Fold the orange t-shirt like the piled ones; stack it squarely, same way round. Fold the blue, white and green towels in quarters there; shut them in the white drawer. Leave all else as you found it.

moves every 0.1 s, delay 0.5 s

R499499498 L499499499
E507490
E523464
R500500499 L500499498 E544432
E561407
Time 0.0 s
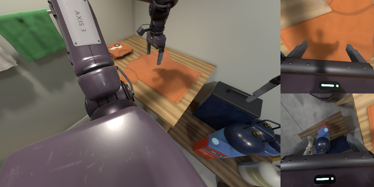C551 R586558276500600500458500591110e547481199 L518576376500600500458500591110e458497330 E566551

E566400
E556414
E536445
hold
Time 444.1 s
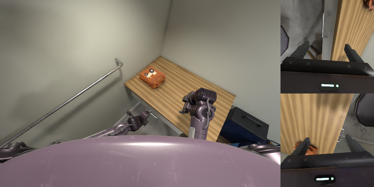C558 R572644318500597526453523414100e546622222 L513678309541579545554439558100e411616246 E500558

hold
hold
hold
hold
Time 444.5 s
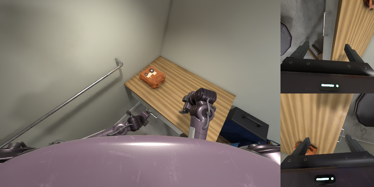C558 R572644318500597526453523414100e546622222 L513675307540581543555441559100e410616245 E500558

hold
hold
hold
hold
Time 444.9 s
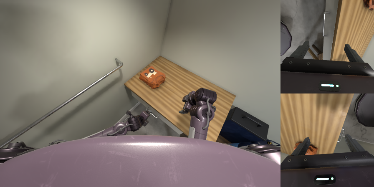C558 R572644318500597526453523414100e546622222 L513675307540581543555441559100e410616245 E500558

hold
hold
hold
hold
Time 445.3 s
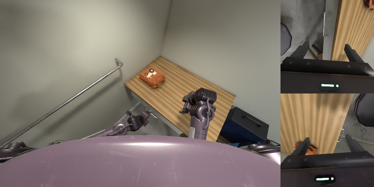C558 R572644318500597526453523414100e546622222 L513675307540581543555441559100e410616245 E500558

done
